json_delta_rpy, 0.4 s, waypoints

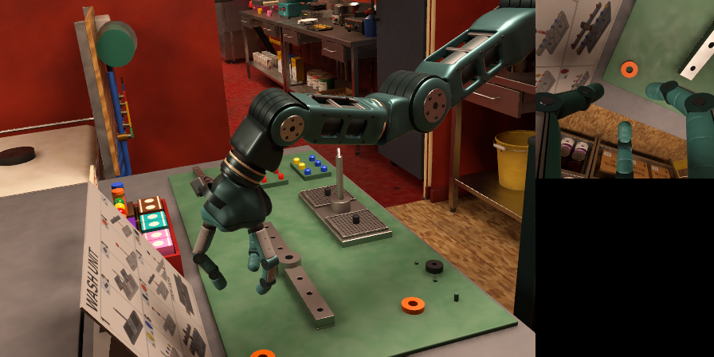R 726 73 1056, -1 0 -100, -97 23 1, 56, tips 0 -36 152, 31 18 153, -32 18 153. Base. Camera 970 747 1487, -37 -85 -37, -90 43 -9

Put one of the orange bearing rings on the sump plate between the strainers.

{"arm": {"position": {"x": 0.0, "y": 0.1, "z": -103.2}, "thumb": {"thumb_x": 0.0, "thumb_y": -0.1, "thumb_z": 0.0}, "index": {"index_x": 0.3, "index_y": -0.3, "index_z": -0.1}, "middle": {"middle_x": -0.1, "middle_y": 0.1, "middle_z": -0.1}}}
